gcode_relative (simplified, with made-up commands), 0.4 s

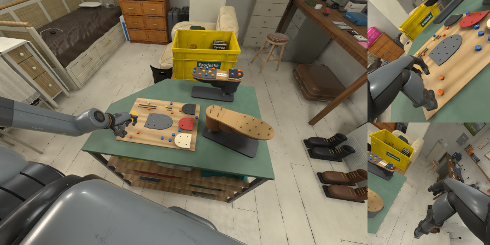R 506 -337 1281, 0 0 -100, 100 0 0, 96, tips 17 -13 122, 29 106 123, 6 107 125, -18 107 121. L 398 423 784, 1 0 -100, -100 -3 -1, 26, tips 18 -17 108, 27 -76 109, 6 -44 75, -13 -40 67. Base. Head 21 53. Camera 120 25 1365, 57 22 -79, 36 -93 0

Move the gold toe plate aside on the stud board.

T2 G91 G1 X21.1 Y11.9 Z3.9 A0.8 B0.5 C-10.9 S26.4
